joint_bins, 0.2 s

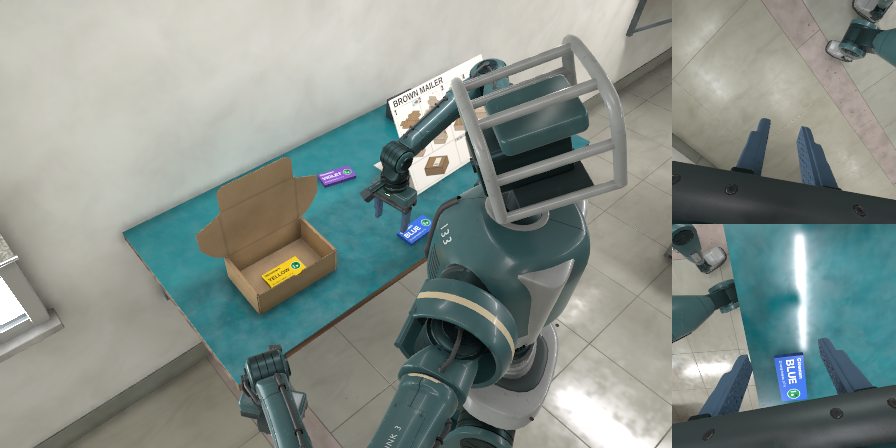R joints 101 64 -121 131 80 -72 -8, 328 -247 129, -1 -1 -100, 97 -25 -1, 72. L joints 99 90 -117 130 78 -77 -34, 297 362 129, -1 1 -100, -97 -25 1, 30. Torso joints 444. Base. Camera 0 701 1128, 32 -62 -71, -89 -46 0

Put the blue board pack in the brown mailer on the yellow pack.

127 136 126 130 124 128 125 167 128 128 128 128 128 128 128 70 128 128 128 128
